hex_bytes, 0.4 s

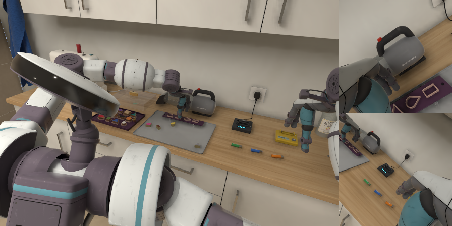R 437 389 596, 0 100 0, 16 0 99, 119, tips 21 -14 152, 30 130 154, 6 130 155. L 89 564 1057, 2 100 3, -41 3 -91, 56, tips 22 -20 153, 34 -96 155, 9 -97 154. Base. Camera 623, 1 48 88, 100 -3 0

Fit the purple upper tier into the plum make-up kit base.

800800800800800800000800800800800800800800800800804802823800800800876800800800800800800800800800800800800
